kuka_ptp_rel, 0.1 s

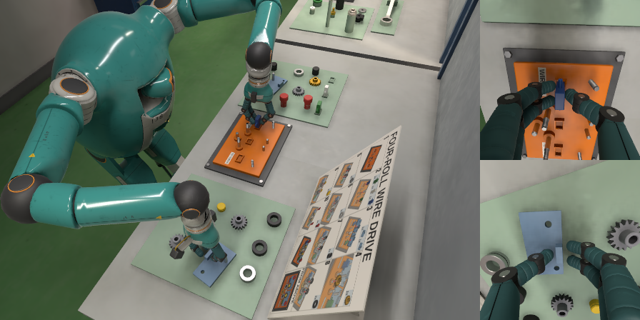R joints 86 85 -66 95 95 -84 -136, 511 -385 26, 1 1 -100, -97 23 -1, 17, tips 0 -18 145, 12 17 147, -12 17 147. L joints 112 53 -82 106 -81 83 75, 455 79 47, -3 0 -100, 100 -2 -3, 11, tips 0 15 146, 12 -14 147, -12 -13 146. Torso joints 423. Base. Camera 768 -661 786, -31 57 -76, 91 41 -6

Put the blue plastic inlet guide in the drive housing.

R: GRIP(18.0)
L: PTP_REL {A1 0.76, A2 0.46, A3 0.62, A4 -0.03, A5 0.97, A6 0.89, A7 -0.23}
L: GRIP(22.8)
L: SET_thumb({thumb_x 0.0, thumb_y 3.7, thumb_z -0.1})
L: SET_index({index_x 0.0, index_y -3.9, index_z -0.1})
L: SET_middle({middle_x 0.0, middle_y -3.8, middle_z -0.1})
